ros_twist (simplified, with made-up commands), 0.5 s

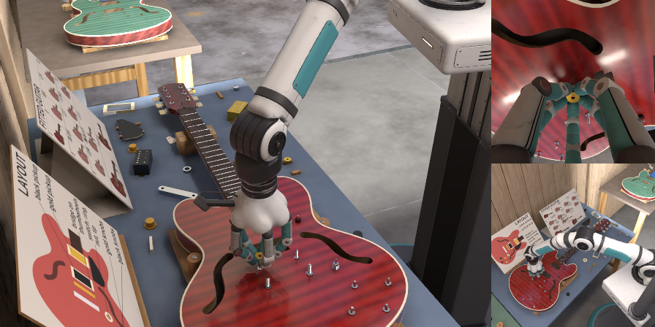R 577 439 99, 0 0 -100, -91 -42 0, 14, tips 0 -15 145, 15 -5 145, 10 12 146, -9 12 146, -15 -5 146. Base. Camera 691 1168 802, -11 -82 -56, -99 15 -3

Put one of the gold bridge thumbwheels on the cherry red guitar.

twist: {linear: {x: 0.002, y: 0.000, z: -0.021}, angular: {x: 0.00, y: 0.00, z: -0.02}}
gripper: {position: 0.000}
thumb: {thumb_x: 0.000, thumb_y: 0.000, thumb_z: 0.000}
index: {index_x: 0.000, index_y: 0.000, index_z: 0.000}
middle: {middle_x: 0.000, middle_y: 0.000, middle_z: 0.000}
ring: {ring_x: 0.000, ring_y: 0.000, ring_z: 0.000}
little: {little_x: 0.000, little_y: 0.000, little_z: 0.000}
cmd_vel: {linear: {x: 0.000, y: 0.000}, angular: {z: 0.000}}
